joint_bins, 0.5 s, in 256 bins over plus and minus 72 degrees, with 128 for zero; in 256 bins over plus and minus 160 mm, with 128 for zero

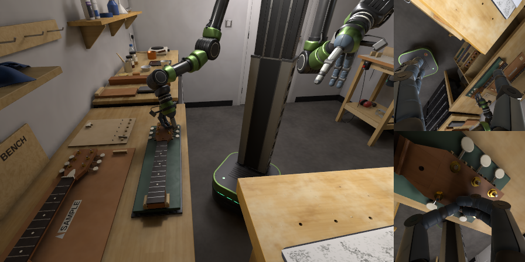R joints 7 21 64 32 -83 91, 589 -240 51, -3 -14 -99, -20 -97 14, 0, tips 0 -8 129, 12 4 128, -12 11 132. L joints 32 -4 141 40 -92 148, 440 324 348, 27 -9 -96, 91 -31 29, 126, tips 0 75 145, 12 -74 147, -12 -74 147. Torso joints 831. Base. Camera 1137 335 557, -67 -49 -56, -58 81 -2

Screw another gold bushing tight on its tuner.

127 123 136 123 147 165 0 128 128 128 128 128 128 128 128 128 128 128 128 128 128 128 255 128 128 128 128 128 128 128 128 128 128 128 128 128
